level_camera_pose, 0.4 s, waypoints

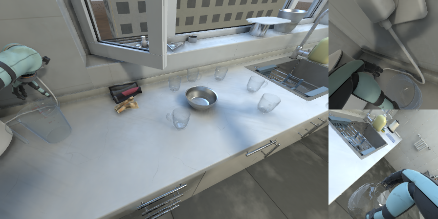R 603 246 320, 0 100 0, 91 0 41, 59, tips 13 4 105, 18 76 106, 3 75 105. L -552 351 447, 1 99 10, 100 -2 6, 81, tips 13 10 103, 18 -90 104, 3 -90 105. Base. Head 0 32. Camera 474, 0 70 72, 100 0 0
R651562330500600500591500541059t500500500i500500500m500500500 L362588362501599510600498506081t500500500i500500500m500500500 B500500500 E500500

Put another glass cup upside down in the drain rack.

R651561330500600500591500541044t503535494i499475497m500489498 L362597364499600510600500508081t500501500 E501500
